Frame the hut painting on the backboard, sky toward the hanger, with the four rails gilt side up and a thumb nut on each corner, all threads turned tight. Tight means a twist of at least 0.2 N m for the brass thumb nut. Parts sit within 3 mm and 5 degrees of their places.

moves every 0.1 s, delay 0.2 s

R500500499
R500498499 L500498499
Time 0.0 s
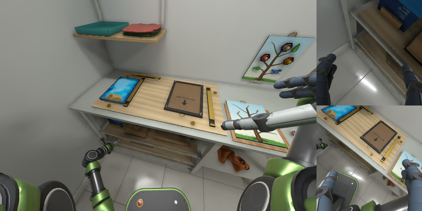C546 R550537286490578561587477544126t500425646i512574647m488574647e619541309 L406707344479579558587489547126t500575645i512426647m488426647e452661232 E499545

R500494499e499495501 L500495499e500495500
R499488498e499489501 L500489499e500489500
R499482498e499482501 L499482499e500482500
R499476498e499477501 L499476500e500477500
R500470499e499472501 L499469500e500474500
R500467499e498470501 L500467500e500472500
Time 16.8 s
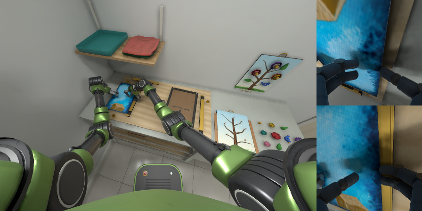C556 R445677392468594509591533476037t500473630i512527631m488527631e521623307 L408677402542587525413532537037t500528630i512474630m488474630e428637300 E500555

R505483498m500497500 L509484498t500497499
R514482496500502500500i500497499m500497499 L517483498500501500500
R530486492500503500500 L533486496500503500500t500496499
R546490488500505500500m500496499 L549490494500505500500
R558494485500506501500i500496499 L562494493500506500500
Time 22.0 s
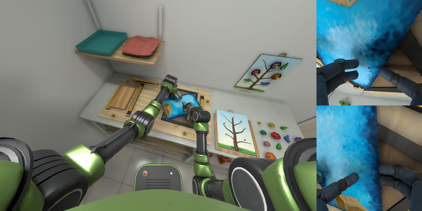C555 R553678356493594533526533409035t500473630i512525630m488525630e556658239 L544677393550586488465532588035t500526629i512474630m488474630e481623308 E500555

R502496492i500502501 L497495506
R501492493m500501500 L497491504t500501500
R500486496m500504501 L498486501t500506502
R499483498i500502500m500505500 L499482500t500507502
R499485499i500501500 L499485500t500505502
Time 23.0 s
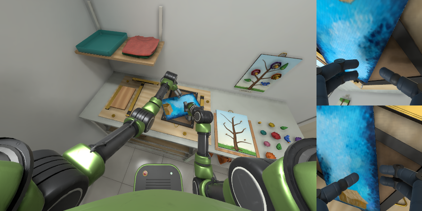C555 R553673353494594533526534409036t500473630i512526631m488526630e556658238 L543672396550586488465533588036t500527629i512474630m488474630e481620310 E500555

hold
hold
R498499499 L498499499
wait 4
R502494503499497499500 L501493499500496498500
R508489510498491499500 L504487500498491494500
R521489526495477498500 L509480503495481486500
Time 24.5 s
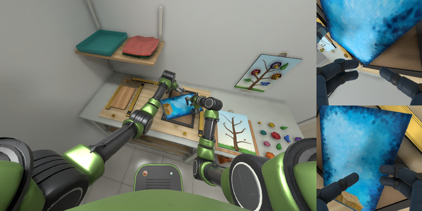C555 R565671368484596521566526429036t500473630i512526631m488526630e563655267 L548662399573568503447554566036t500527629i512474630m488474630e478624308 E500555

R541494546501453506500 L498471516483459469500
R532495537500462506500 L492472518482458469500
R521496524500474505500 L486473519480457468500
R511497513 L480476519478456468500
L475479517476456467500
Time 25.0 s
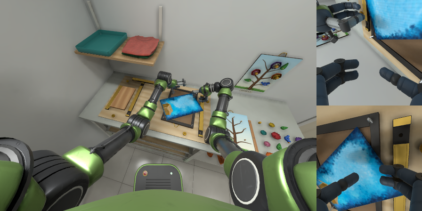C556 R581670385468595508592533479036t500473630i512526631m488526630e580636299 L548651406584539537452586519036t500527629i512474630m488474630e474630305 E500555

R500498500500498500500 L471484514474456468500
R499499499 L467489511473457468500
L464495508472457469500
L462501504471458469500
L461507499469458469500
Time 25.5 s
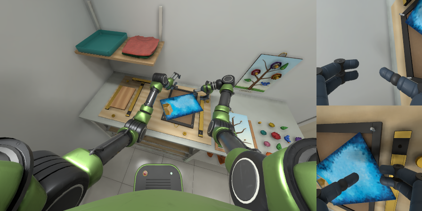C556 R582669387467594506593534484036t500473630i512526631m488526630e582633302 L538645413565525572496596471036t500527629i512474630m488474630e470635301 E500555

L461512494468459470500
L462516488467460470500
L464520482465461471500
L467523476464462471500
L470526469462463472500
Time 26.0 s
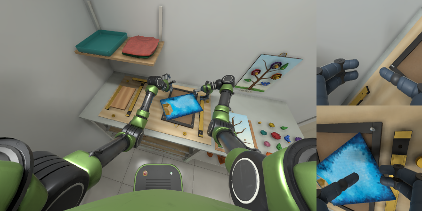C556 R582670387467594506593534484036t500473630i512526631m488526630e582633302 L523650412533540586554567449036t500527629i512474630m488474630e465640295 E500555

L474528464461464472500
L478528458460465472500
L483527452459466473500
L488525447458467473500
L492523443456468474500
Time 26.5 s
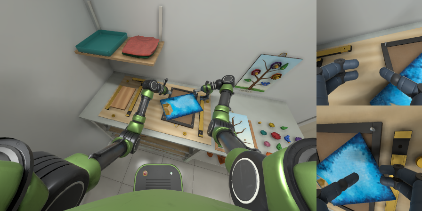C556 R582670387467594506593534484036t500473630i512526631m488526630e582633302 L512661398516572567592514464036t500527629i512474630m488474630e461645289 E500555

L497519440455470474500
L501514438454472475500
L503508443459476478500
L504504453466481483500
L503501468477488489500
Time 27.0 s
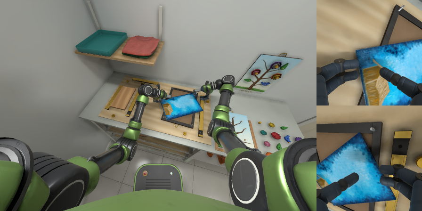C555 R582670387467594506593534484036t500473630i512526631m488526630e582633302 L511669375525594525596472508036t500527629i512474630m488474630e457650281 E500555

hold
hold
L500499497498499499500
hold
hold
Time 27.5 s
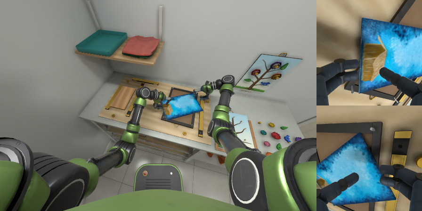C555 R582670387467594506593534484036t500473630i512526631m488526630e582633302 L513669367533594509591466524036t500527629i512474630m488474630e456651279 E500555

R500500499 L499500499
R501505500 L500505499
R501510501500499500500 L501512499
R501515501 L502517499
R499518500 L502519499
R498517499 L501517499
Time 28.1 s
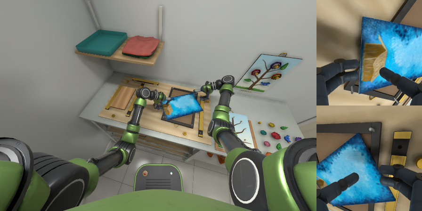C555 R582671387467594506593534484036t500473630i512526631m488526630e582633302 L513671367533594509591466524036t500527629i512474630m488474630e456651278 E500555

R497514498 L501515499
R496510498 L502510500
R494505497 L504506501
R493502497 L505502501
R493500497 L505500501
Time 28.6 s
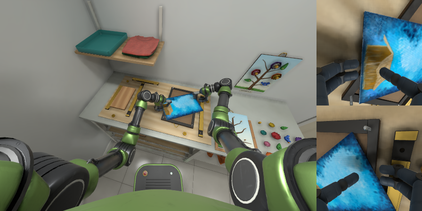C555 R582678387467594506593534485036t500473630i512526631m488526630e582633302 L514677367533594509591466524036t500527629i512474630m488474630e456652277 E500555

R494499498 L504499500
R496499498 L502499501
R498500495500502500500 L501500505500503500500i500501500m500501500
R501500490500504500500 L501500511500508500500i500502500m500502500
R503500483500507500500m500496500 L501500522500516500500
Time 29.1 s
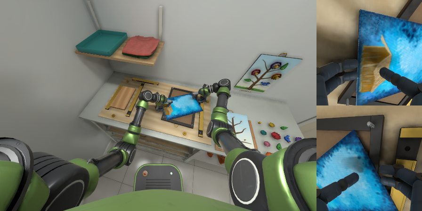C555 R580678387467594506593533485037t500473630i512526631m488528631e581634301 L516678367533594509591466524037t500527629i512472630m488472630e456651278 E500555

R505500475500510500500 L501500533500522499500i500503500m500503500
R503501467500512501500m500495499 L502500541500525499500
R500501461500513501500m500494499 L504499544500524499500m500504500
R494501456500514501500m500493499 L507498545500520499500i500503500
R490500454500516501500 L510498545500514499500i500503500
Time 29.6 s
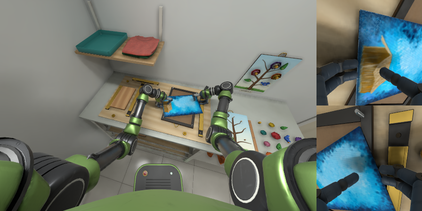C555 R582678380468594510591533475037t500473630i512526631m488529631e579643290 L516678378533594501594467503037t500527629i512473630m488472630e459641296 E500555

R486500455500518501500m500493499 L513498543501505499500
R484500459499519501500m500492499 L514498540501496500500i500502500m500505500
R485500467499518500500 L513499532501491500500i500499500m500505500
R487499476500516500500 L511499524501490500500
R491499486m500493498 L507499514501492499500m500506499
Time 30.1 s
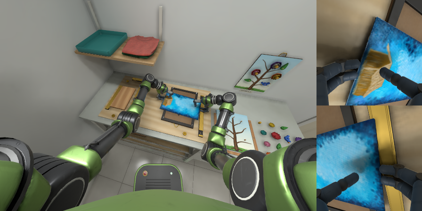C555 R579678364471594516583533456037t500473630i512526631m488527631e571653271 L520678395534594497594466493036t500527629i512476631m488472631e464623315 E500555

R494499493500506501500 Lm500506499
hold
L501500499500499500500m500506499
Lm500507499
hold
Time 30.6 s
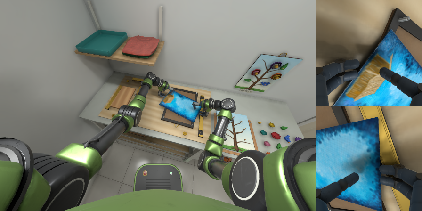C555 R577678359473594519578533447036t500473630i512526631m488526631e568655265 L522678400534594500594466500036t500527629i512474631m488473631e464621316 E500555

Lm500506498
Rm500494497
R500499498i500499500 L500499499
R502499497 L498499500
R504499495 L495498502
R506498494 L493498503
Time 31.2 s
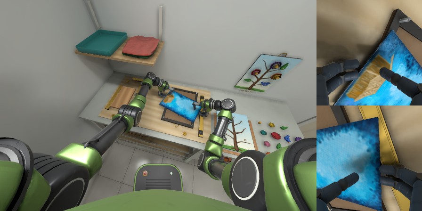C556 R577678359472594519578534447036t500473630i512526631m488525630e568655265 L521678400534594500594466500035t500527629i512474631m488475631e465620317 E500555

R505495495 L493495503
R504492496m500502501 L495491502m500501499
R502487498i500501500m500505502 L497486500m500499499
R500483498 L498482499m500498500
R500485499 L498485498m500498500
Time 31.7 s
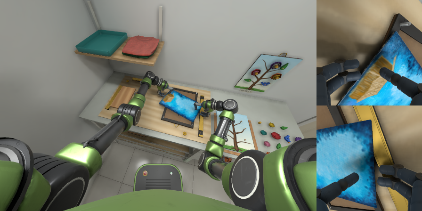C556 R579676357472594519577534446034t500473630i512526631m488523629e568655265 L520676402534594500594466500033t500527629i512474631m488478630e464619318 E500555

Lm500498500
Lm500498500
L499498499m500498500
hold
Lm500499500
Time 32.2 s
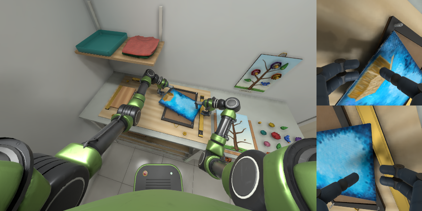C555 R579673357472594519577534446036t500473630i512526631m488526630e569655266 L519673401534594500594466500035t500527629i512474631m488475630e464620317 E500555

hold
L499500499
L499506499m500500501
R499499499 L499513499
L499518499
L499519498
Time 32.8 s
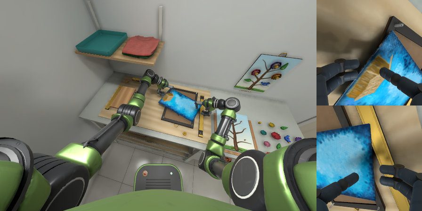C555 R579673357472594519577534446036t500473630i512526631m488526630e569655266 L519675402534594500594466500036t500527629i512474631m488473631e464620318 E500555

L499514498m500501499
hold
L497502500
L495500502
L493499503
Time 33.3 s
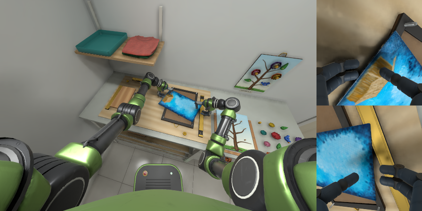C555 R579673357472594519577534446036t500473630i512526631m488526630e569655266 L519680402534594500594466500036t500527629i512474631m488474631e464618318 E500555

L494498502
L495492501
L497487499
L498480499
L499477499
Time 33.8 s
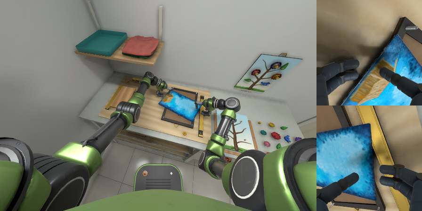C556 R579673357472594519577534446036t500473630i512526631m488526630e569655266 L518679403534594500594466500036t500527629i512474631m488474631e463617319 E500555

L499482499
L499489498
hold
hold
hold
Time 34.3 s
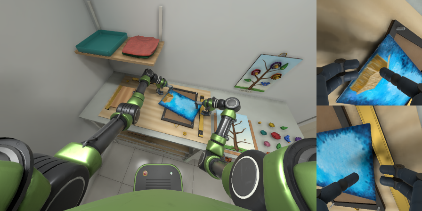C555 R579673357472594519577534446036t500473630i512526631m488526630e569655266 L518673403534594500594466500036t500527629i512474631m488474631e463619318 E500555

hold
R498493502500499500500 L502496493500497500500
R495487507501497499500 L505492485500494501500
R488484522504493499500 L509485472500488502500
R481486536508488498500 L513479460499482502500
R475488551513484497500 L518477447500477502500
R470491560516482496500 L521478438500473502500
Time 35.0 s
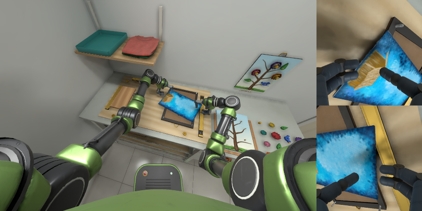C556 R577670361472594520580534450036t500473630i512526631m488526630e570653270 L519670398532595502594468507036t500527629i512474631m488474631e463629310 E500555

R468494565512480497500 L523484432501471501500
R467498568505479498500 L524492430501470499500
R469501566497479499500 L522501434501472498500
R471504561491480499500 L520508440501475497500
R475505552488482500500 L517511449501479497500
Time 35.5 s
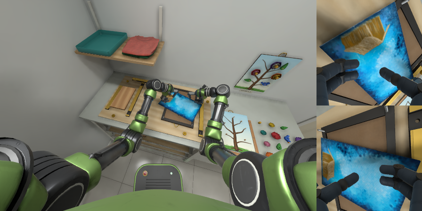C555 R566668385470592525590536477036t500473630i512526631m488526630e572644292 L528665375527595514586469540036t500527629i512474631m488474631e464648283 E500555

R480504541488485500500 L513512459501484497500
R485502528491490500500 L509509471501489498500
R490501515495494500500 L505505482
L502502491500497499500
hold
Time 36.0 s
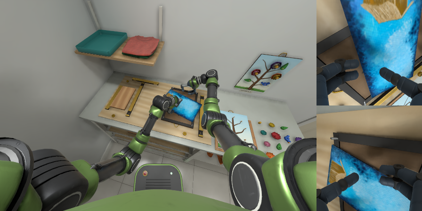C556 R558670403466594504594534492036t500473630i512526631m488526630e573623315 L534669358526594522572466560036t500527629i512474631m488474631e462654267 E500555

hold
R499499499
hold
R499501499 L500501500
R500506498 L502507501
R501512498 L504513502
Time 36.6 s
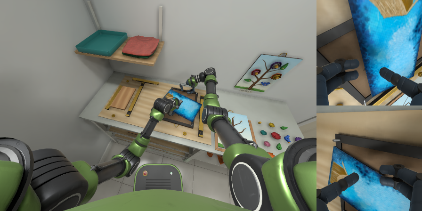C555 R558670404466594503594534493036t500473630i512526631m488526630e573621316 L534669357526594522572466561036t500527629i512474631m488474631e462654267 E500555

R501517498 L504518502
R500518498 L502518502
R499516498 L501517501
R498513497 L500513501
R496508495 L501509502
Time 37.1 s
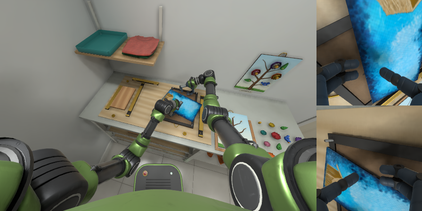C556 R558676404466594503594534493036t500473630i512526631m488526630e573621316 L535675358526594522572466561036t500527629i512474631m488474631e461654267 E500555

R495504494 L502505504
R495501493 L503501505
R495500493 L503500504
L502499503
R499499495500499500500 L500499502
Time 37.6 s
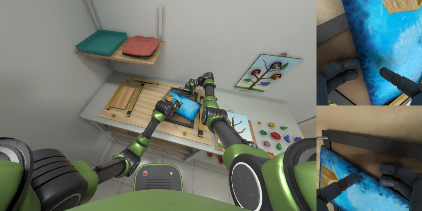C555 R557678402466594503594534493036t500473630i512526631m488526630e573623315 L536678360526594522572466561036t500527629i512473631m488474631e462654268 E500555

R503499492500495500500 L498499504500499500500
R509498486500492500500 L495499507500500500500
R517498478499491500500 L491499512501505500500
R522499473 L489500515500511500500i500503499
R522499471500500500500m500498500 L488499518500519500500i500504499
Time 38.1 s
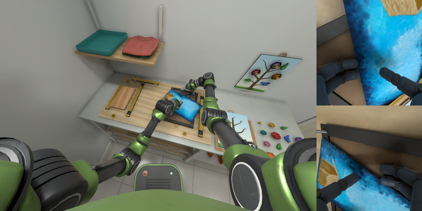C555 R559678399466594501594534499037t500473630i512526631m488528631e574624314 L536678362526594522572466561037t500527629i512471631m488474631e463653269 E500555

R519497472500506500500 L489498519500526500500i500504499
R515495472500511500500m500497500 L491495520500530500500i500504500m500501500
R511494472499513500500m500496499 L492493521501533499500m500502500
R507495472499512500500 L494493521501534499500i500505499
R505496472500510500500m500494498 L495494521501534499500
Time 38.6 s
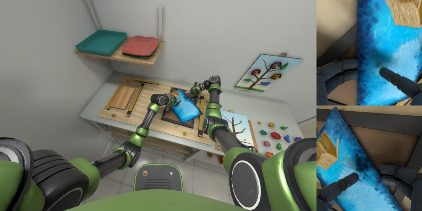C556 R567677389466594503594534493038t500473630i512526631m488530632e575634303 L532678369530594512588467536038t500527629i512472631m488472631e463650279 E500555

R502497472500508500500m500493498 L497496521500534499500m500503499
R500498472500508500500m500491498 L499497521500534499500i500506498m500504499
R498499473500510500500m500490497 L500497521500533499500
R497499475500511500500i500499500m500489497 L502497519500531499500i500507498
R496499480500510500500m500489496 L503496514500525499500m500505499
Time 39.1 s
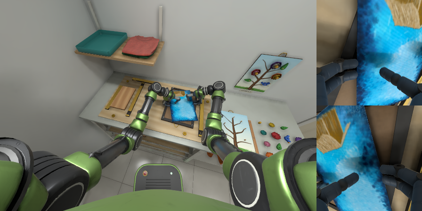C556 R569676379467594507592533481039t500473630i512528631m488530632e574643291 L530677377533594498594467495038t500527629i512472631m488472631e466639298 E500555

R496499485500507501500i500497500m500489496 L503496509500518499500
Li500508498
R496499495500502501500m500490496 Lm500506499
R497498498i500496500m500490496 Li500508497
Li500508497
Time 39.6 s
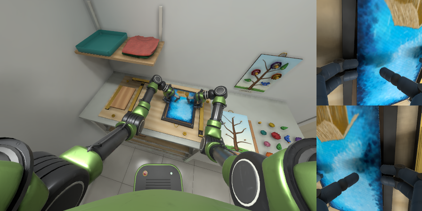C556 R568677373468594510590534473038t500473630i512528631m488527631e572648284 L531676381532594490590466473037t500527629i512473631m488473631e468628309 E500555

Rm500490496 Li500508497m500506498
Ri500496500m500490495
R496499499 L503499497i500508497
R495500497i500495500m500490495 L502500496500501499500i500508497
R495501496m500490496 L502501495i500508497m500506499
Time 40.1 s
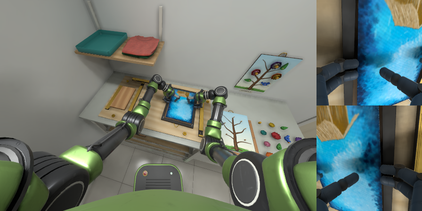C556 R568676373468594511590534473037t500473630i512527631m488526630e572648283 L530676381532594490590466473036t500527629i512473631m488473630e468628309 E500555

R495503497 L502502495
R496503498 L502502496
L502502496
R497501500 L502502497
R498500500 L501501497m500507499
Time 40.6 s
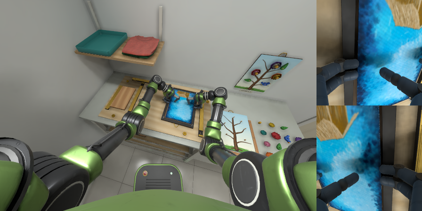C556 R568677372468594511590534473036t500473630i512526631m488526630e571648282 L530677381532594490590466472036t500527629i512473631m488473631e468628309 E500555

R499500499 L500500498i500509497
R500499498 L499500498
R501499498 L497499499
R502499498m500492497 L496499499i500507497m500504499
R503499498 L495498499i500505497
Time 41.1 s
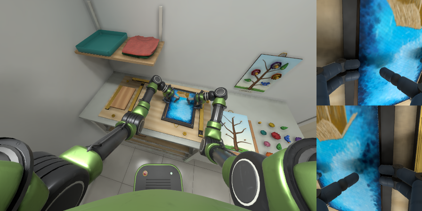C556 R569678372468594510590534473034t500473630i512524630m488524630e572648282 L530678381533594490590466472033t500527629i512476630m488477630e468628309 E500555

R504498498i500499500m500495498 L495498500i500503498m500501499
R504496498i500501500m500497499 L494496500
R504491498i500503500m500500501 L495492500i500500501m500498500
R503485498m500503501 L495486500i500496502m500496501
R504478498m500506502 L495479500i500495502m500496501
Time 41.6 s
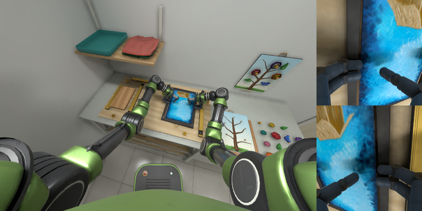C556 R570677372467594510590534473031t500473630i512524630m488519628e572648282 L528677381533594490590466472031t500527629i512480628m488478629e467628309 E500555

R504474497i500501500m500506502 L494474500i500495501m500497501
R506473497 L493473500i500497501
R505478497m500503501 L493477500
R504485498
L496492500
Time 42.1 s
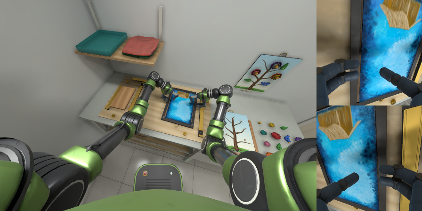C556 R572669371468594511590534473035t500473630i512526631m488525630e574647284 L526669382533594490590466472035t500527629i512474630m488475630e466628310 E500555

R500496499
hold
L499499499
hold
Lt500501501i500499501m500498501
Lt500510509i500491508m500490509
Lt500527516i500474516m500474516
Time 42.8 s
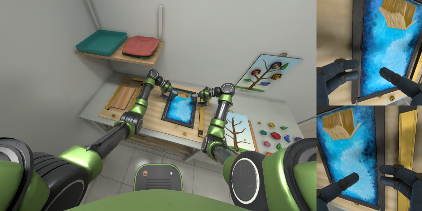C556 R573667371468594510590534473036t500473630i512526631m488526631e574647284 L525667382533594490590466472036t500527629i512474631m488474630e466628310 E500555

Lt500537515i500461515m500462515
Lt500535507i500467507m500467507
Li500482501
Lt500511499i500490499m500489499
Li500494499m500494499
